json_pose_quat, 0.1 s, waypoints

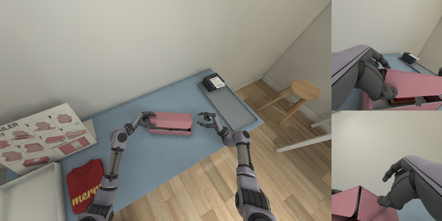R 577 -149 129, 14 97 -19, 73 3 68, 22, tips 15 21 125, 23 72 126, 5 43 74, -11 40 65, -27 38 59. L 532 125 121, 22 -85 -47, -97 -15 -19, 28, tips 16 -16 125, 23 -74 126, 5 -44 72, -11 -40 64, -27 -38 58. Base. Camera 226 9 794, 49 7 -87, 14 -99 0
{"right": {"position": [0.577, -0.149, 0.129], "rotation": [0.204, -0.351, -0.687, -0.603], "gripper": 0.022, "thumb": [0.015, 0.021, 0.125], "index": [0.023, 0.072, 0.126], "middle": [0.005, 0.043, 0.074], "ring": [-0.011, 0.040, 0.065], "little": [-0.027, 0.038, 0.059]}, "left": {"position": [0.532, 0.125, 0.121], "rotation": [0.267, 0.617, -0.596, 0.439], "gripper": 0.028, "thumb": [0.016, -0.016, 0.125], "index": [0.023, -0.074, 0.126], "middle": [0.005, -0.044, 0.072], "ring": [-0.011, -0.040, 0.064], "little": [-0.027, -0.038, 0.058]}, "base": [0.000, 0.000, 0.000]}

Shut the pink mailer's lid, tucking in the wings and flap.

{"right": {"position": [0.577, -0.148, 0.129]}, "left": {"rotation": [0.270, 0.620, -0.596, 0.432], "gripper": 0.024, "thumb": [0.014, -0.019, 0.125], "index": [0.023, -0.070, 0.125], "middle": [0.005, -0.044, 0.073]}}
